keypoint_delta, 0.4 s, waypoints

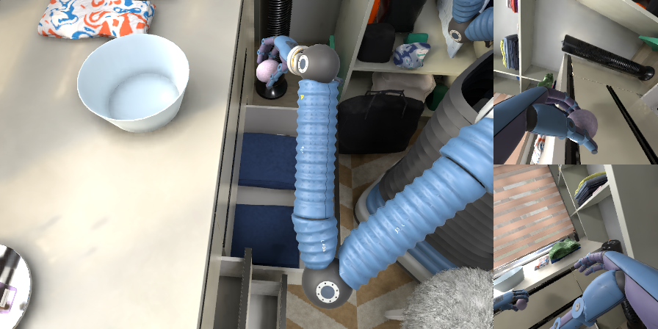R 426 640 1011, -70 36 -62, -68 -9 72, 116, tips 15 -27 139, 23 111 142, 6 111 142, -11 111 137. L 43 827 718, -47 87 15, 10 22 -97, 53, tips 15 -6 145, 22 -73 142, 6 -74 142, -11 -69 138. Camera 1743, -2 88 47, 100 2 0

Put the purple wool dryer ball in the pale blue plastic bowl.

R500500500500500500500500500 L434374460488491513478490480t500491501i500508498m500505499r500500500
